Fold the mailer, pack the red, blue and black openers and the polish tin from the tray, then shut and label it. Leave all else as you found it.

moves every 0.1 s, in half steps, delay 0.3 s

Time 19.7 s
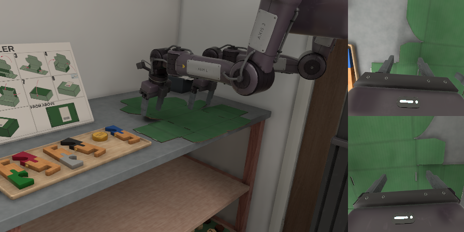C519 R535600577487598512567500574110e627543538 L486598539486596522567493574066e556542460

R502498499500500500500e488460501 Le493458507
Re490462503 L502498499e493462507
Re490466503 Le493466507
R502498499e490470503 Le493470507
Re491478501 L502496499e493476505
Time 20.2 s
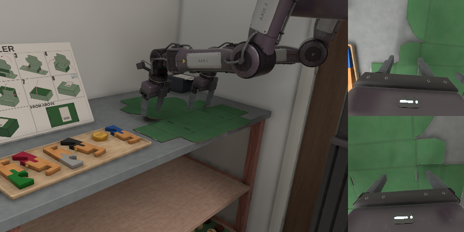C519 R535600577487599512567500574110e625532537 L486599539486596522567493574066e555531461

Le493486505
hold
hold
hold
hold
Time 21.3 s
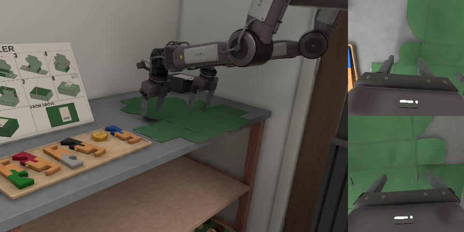C519 R535600576487598512567500574110e624525538 L486598539485596522567493574066e550524459

R506532501 L507526507503502498500
R503526500 L509518509503502498500
R502516499 L513506511
R503518498500502500500 L515496514
L511488512
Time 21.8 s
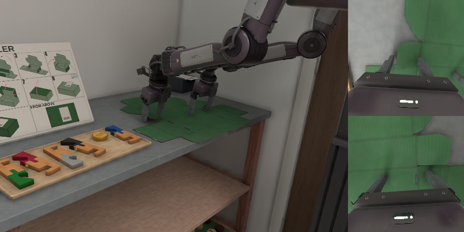C519 R535606577487598512567500574110e623524538 L487604541487596524568491573066e548523460

L509480513502500499500
R503518498 L514470517503500498500
L520464520503500498500
L525466524505500497500
L526470526504500495500
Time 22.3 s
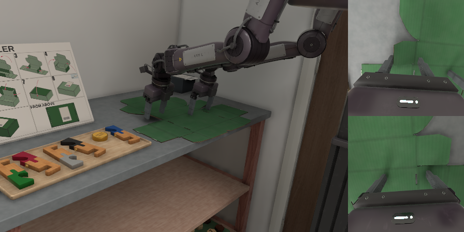C519 R535606577487598512567500574110e622524538 L490601543487596525567490573067e549523461

L526472530505502494500
L526476530507502493500
L528486532510500490500
L530500532512500489500e512496516
L533514536513500488500
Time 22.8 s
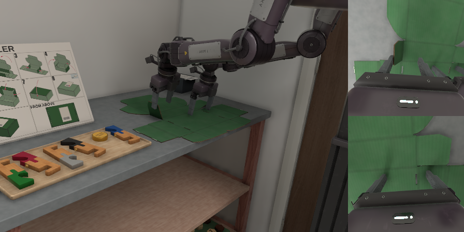C519 R535606577487598512567500574110e622524538 L496593550491595529567484572066e553524462

L532526534513500488500
L528538529510500490500e493494517
L520542520507500493500e481494511
L511534512e484494509
L501512502500500503500
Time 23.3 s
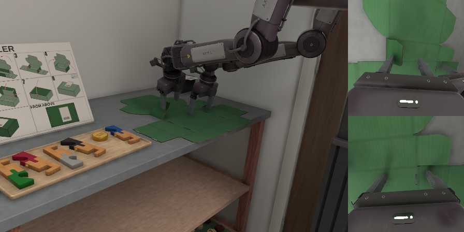C519 R535606577487598512567500574110e622524538 L505597560502592540565468569066e555522468

L489476488491500509500
L479454471485500513504
L477456455481500518500
L486470439481500518514
L504484419485500513500
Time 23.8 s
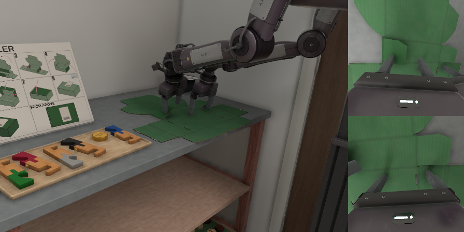C519 R535606577487598512567500574110e622524538 L505597559499593538566472570066e553522468

L509496405489500508500
L491504398493500505500
L471510398495500503500
L460516399
L456524404498500501500
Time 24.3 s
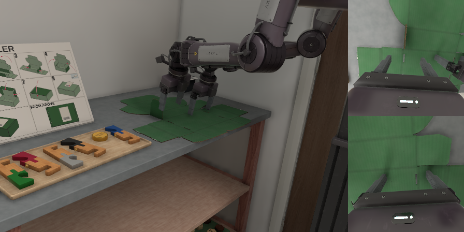C519 R535606577487598512567500574110e622524538 L503592539487596525568491573080e556526451

L457534415
L466542436
L483546466
L495542489
L500528500
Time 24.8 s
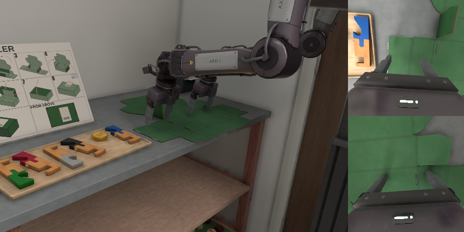C519 R535606577487598512567500574110e622524538 L492598513485596523568493573080e561526438

L504514502
L507504507
L510504510500500500500
L510504510
L509500509
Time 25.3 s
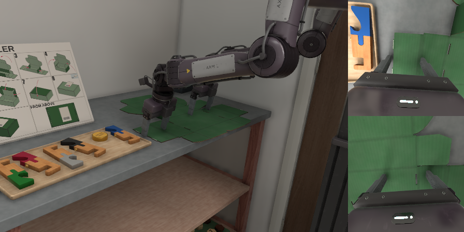C519 R535606577487598512567500574110e622524538 L491606510485596523568493573081e559526437

L507490507
L506476505503500498500
L509466509
L514462512
L518460519
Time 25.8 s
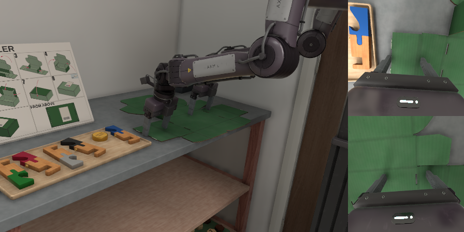C519 R535606577487598512567500574110e622524538 L492605511485596522568494573081e559526437

L525458524
L530460532
L534466534
L529476531
L518488519
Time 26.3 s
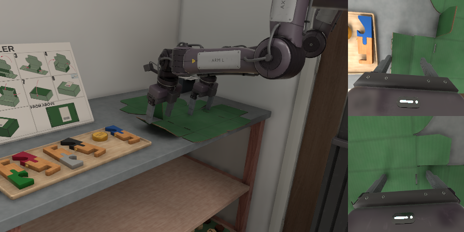C519 R535606577487598512567500574110e622524538 L495593515485596523568494573081e563526437

L500498500502500496500
L486510483
L473526473503500498500
L471540469
L476554473502500499500
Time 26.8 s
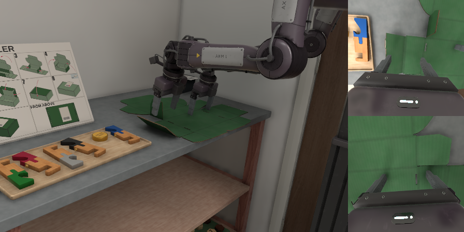C519 R535606577487598512567500574110e622524538 L498590517486596523568493573080e564526438

L483556480502500499500
L491542491502500499500
L495526496
L499512498
hold
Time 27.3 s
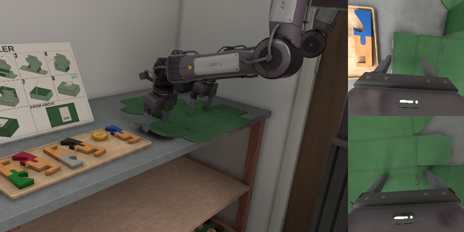C519 R535606577487598512567500574110e622524538 L492602510487596525568490573080e562526439

hold
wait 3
L500500503
hold
L500500503
hold
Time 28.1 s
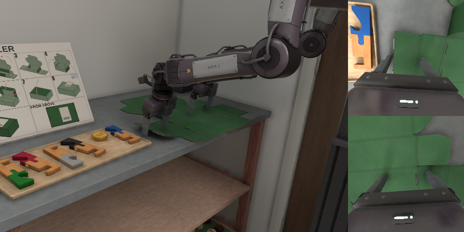C519 R535606577487598512567500574110e622524538 L491604510487596525568490573080e561526439

hold
L506500508
L510498515
L509490513
L509480509
L512472513502500499500
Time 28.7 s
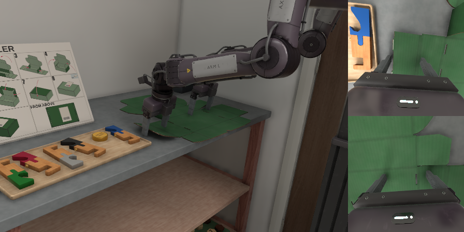C519 R535606577487598512567500574110e622524538 L492605511487596525568490573080e561526439

L517466517502500496500
L521464522504502495500
L523466525505502497500
L526470530507500495500
L529474531505500494500
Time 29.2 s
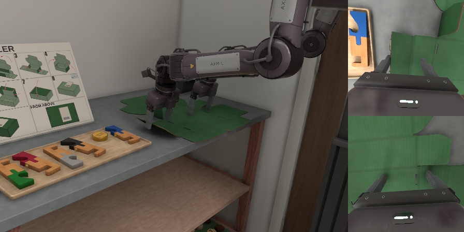C519 R535606577487598512567500574110e622524538 L495597515488596526567489573081e565526441

L529486531
L530498532498500501500
L532510534495500506500
L533520536490500510500
L533530536488502511500
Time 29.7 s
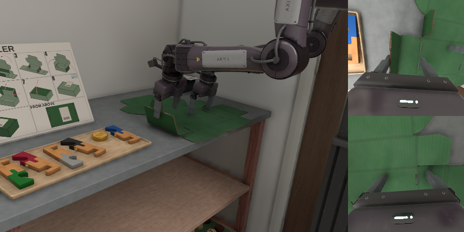C519 R535606577487598512567500574110e622524538 L502591522491595529567484573081e567526443

L529536531488500511500
L523542525491500509500
L518544519495500506500
L513536511
L506522505
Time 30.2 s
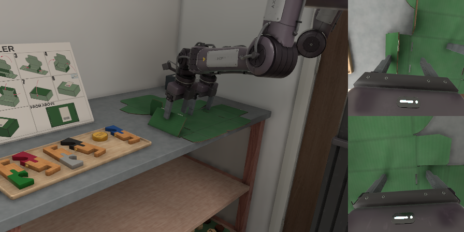C519 R535606577487598512567500574110e622524538 L509597530483596520568497573080e558526440

L495490493
L482456481
L464440464
L455436454
L459434460499500498500
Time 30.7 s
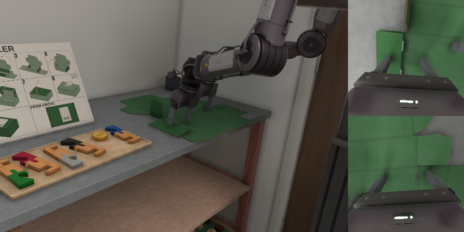C519 R535606577487598512567500574110e622524538 L512603533480596518568501573080e555526442

L471438484498500497530
L489454525494500495500
R503514498 L504476561493500493500
R503494498 L516508577493500493500
R504468499500502500460 L522538575494500495500
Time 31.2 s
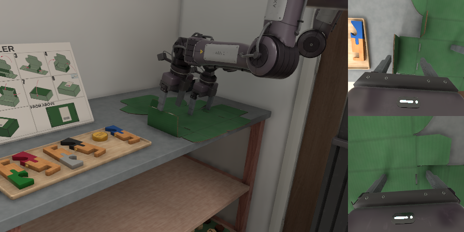C519 R535606577487598512567500574110e622524538 L502586524482597517568500573080e559526438

R505442511500502503500 L524558564
R511436522501500504500 L526566550
R517454544501500509500 L520556532
R520474567501500512474 L514538520
R521490574501500512500 L507520510
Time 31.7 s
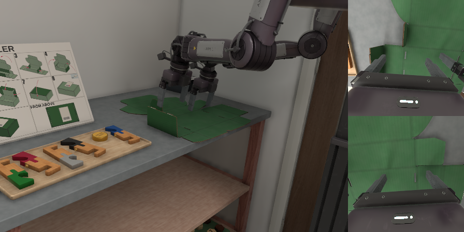C519 R535600578487598511568501573106e624525537 L505591542487598511568501573110e552525455

R517500572501500512500
R514508554
R510512532
R505508514
hold
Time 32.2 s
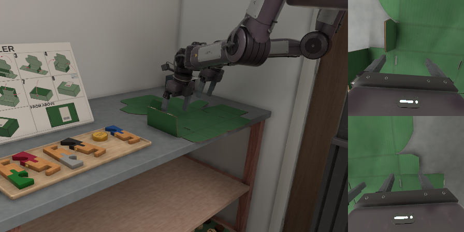C519 R540594595477597512567507574066e626525537 L508600548486598512568501573110e550523460

hold
hold
hold
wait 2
L502498496
hold
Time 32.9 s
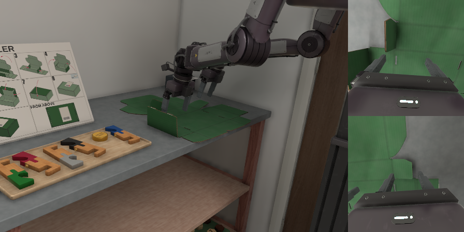C519 R541596600477596512567507573066e625525539 L508600548486598512568501573110e550523460

hold
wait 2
Re503498515
Re509498523
R502510499 L502508499
R499530496498500504500 L502524499
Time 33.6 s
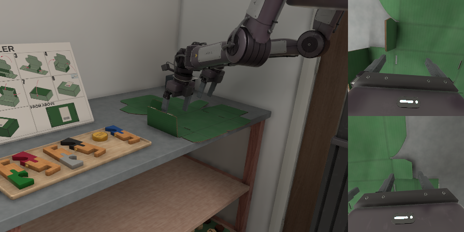C519 R541596600477596512567507573066e626525540 L508600548486598512568501573110e550524460

R498540494496500505500 L502532499
R498536494497500502500 L502532499
R494522492498500501500 L502526499
R490508485 L500518497
R488498484 L499520496
